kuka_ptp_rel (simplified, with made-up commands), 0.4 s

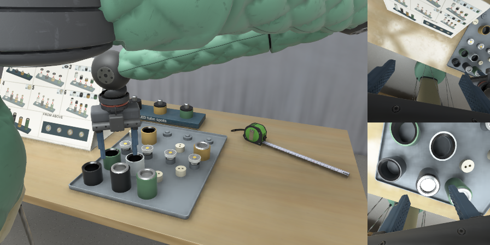R joints 88 46 -115 136 68 -73 70, 483 -135 114, 0 0 -100, 40 -91 0, 67. L joints 108 50 -89 122 -73 96 -107, 619 173 483, 0 0 -100, 0 -100 0, 110. Torso joints 816. Camera -150 -400 511, 89 14 -43, 16 -99 1

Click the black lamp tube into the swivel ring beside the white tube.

R: PTP_REL {A1 -0.47, A2 -0.15, A3 -0.31, A4 -0.28, A5 -0.67, A6 0.26, A7 0.11}
L: PTP_REL {A1 0.00, A2 0.02, A3 0.01, A4 0.06, A5 0.00, A6 -0.01, A7 0.04}
